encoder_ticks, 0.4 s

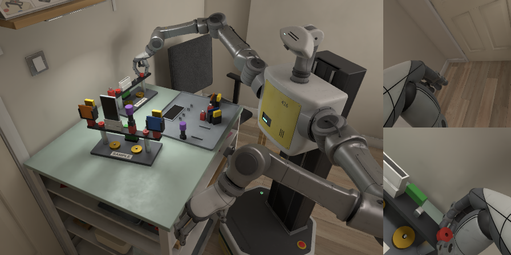R joints 91 111 -111 73 -78 42 -162, 499 -767 136, -1 0 -100, 79 -62 -1, 18, tips 16 34 133, 26 68 134, 7 69 134, -10 44 68. L joints 66 86 -48 126 72 -76 60, 604 338 233, 0 0 -100, -100 0 0, 104, tips 9 10 133, 25 -112 135, 6 -113 135, -11 -113 131. Torso joints 625. Base. Camera 784 713 872, -30 -74 -61, -93 38 0
3079,3308,782,2881,1159,2522,201,18,16,34,133,26,68,134,7,69,134,-10,44,68,2796,3025,1498,3485,2872,1181,2727,104,9,10,133,25,-112,135,6,-113,135,-11,-113,131,625,0,0,2048

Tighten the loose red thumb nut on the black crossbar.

3124,3261,803,2908,897,2715,694,3,19,69,117,23,51,129,6,51,127,-10,44,64,2795,3024,1498,3484,2871,1181,2727,104,9,10,133,25,-112,135,6,-113,135,-11,-113,131,625,0,0,2048
